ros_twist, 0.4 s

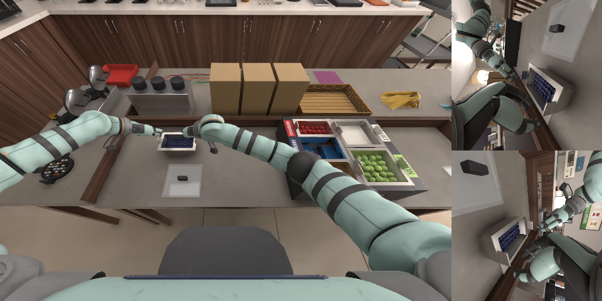R 546 139 110, 64 0 -77, -1 100 0, 24, tips 13 21 104, 18 57 106, 3 58 105. L 546 307 111, 57 0 -82, 0 100 -1, 24, tips 12 -21 104, 20 -58 105, 6 -58 105. Base. Head 0 50. Camera 122 2 608, 56 0 -83, 0 -100 0

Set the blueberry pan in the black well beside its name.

right_twist: {linear: {x: 0.000, y: 0.001, z: -0.076}, angular: {x: 0.00, y: 0.00, z: 0.00}}
right_gripper: {position: 0.024}
right_thumb: {thumb_x: 0.000, thumb_y: 0.000, thumb_z: 0.000}
right_index: {index_x: 0.000, index_y: 0.000, index_z: 0.000}
right_middle: {middle_x: 0.000, middle_y: 0.000, middle_z: 0.000}
left_twist: {linear: {x: 0.000, y: 0.000, z: -0.076}, angular: {x: 0.01, y: -0.01, z: 0.01}}
left_gripper: {position: 0.024}
left_thumb: {thumb_x: 0.000, thumb_y: 0.000, thumb_z: 0.000}
left_index: {index_x: 0.000, index_y: 0.000, index_z: 0.000}
left_middle: {middle_x: 0.000, middle_y: 0.000, middle_z: 0.000}
cmd_vel: {linear: {x: 0.000, y: 0.000}, angular: {z: 0.000}}
head: {pan: 0.00, tilt: 0.00}
